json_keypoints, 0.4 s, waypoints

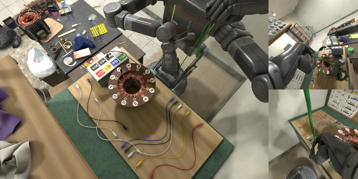R 296 181 194, -38 34 -86, 82 56 -14, 1, tips 18 34 107, 19 55 109, 7 44 64, -10 41 57, -22 41 52. L 312 196 531, 20 -28 -94, -50 79 -35, 0, tips 18 -40 106, 19 -51 107, 7 -45 63, -10 -43 56, -22 -42 51. Base. Camera 687 294 832, -23 -29 -93, -74 67 -2
{"right": {"points": [341.8, 140.8, 297.7, 287.5, 175.4, 195.9, 304.6, 187.0, 192.9], "thumb": [17.7, 33.6, 107.3], "index": [19.4, 55.3, 109.0], "middle": [6.6, 43.8, 63.8], "ring": [-9.7, 41.0, 57.3], "little": [-21.8, 41.3, 51.9]}, "left": {"points": [288.8, 229.9, 643.1, 307.4, 203.7, 527.1, 317.4, 187.9, 534.0], "thumb": [18.4, -40.3, 106.3], "index": [19.3, -50.9, 107.3], "middle": [6.8, -44.7, 62.5], "ring": [-10.0, -43.0, 55.9], "little": [-21.8, -41.7, 51.1]}, "base": [0.0, 0.0, 0.000]}

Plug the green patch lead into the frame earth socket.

{"right": {"points": [339.7, 111.8, 325.0, 298.5, 156.7, 221.2, 317.5, 162.2, 217.9], "thumb": [18.7, 45.0, 100.8], "index": [21.4, 44.8, 102.5], "middle": [6.5, 44.3, 63.2], "ring": [-10.7, 42.9, 56.1], "little": [-21.5, 41.7, 51.1]}, "left": {"points": [297.6, 220.9, 655.5, 320.4, 194.3, 540.3, 327.6, 177.1, 547.5], "thumb": [19.7, -57.2, 94.4], "index": [23.0, -35.0, 95.5], "ring": [-10.1, -43.3, 55.7], "little": [-21.2, -41.0, 51.3]}}
